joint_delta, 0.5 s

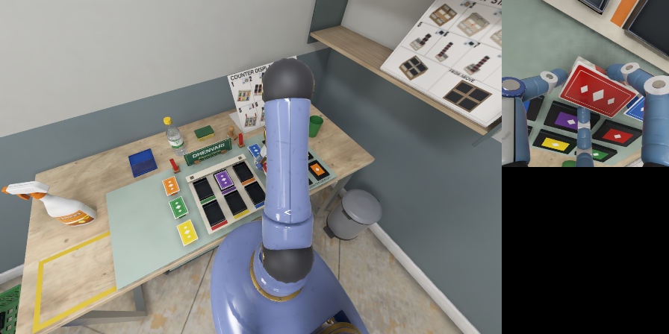R joints 24 37 -6 114 7 29 -33, 429 -205 60, 1 0 -100, 100 -5 1, 56, tips 0 -33 145, 34 16 146, -34 17 146. Torso joints 545. Base. Camera 5 116 780, 52 -28 -81, -47 -88 0

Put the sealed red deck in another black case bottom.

R385426496627500450597485t500500500i493499498m507499498
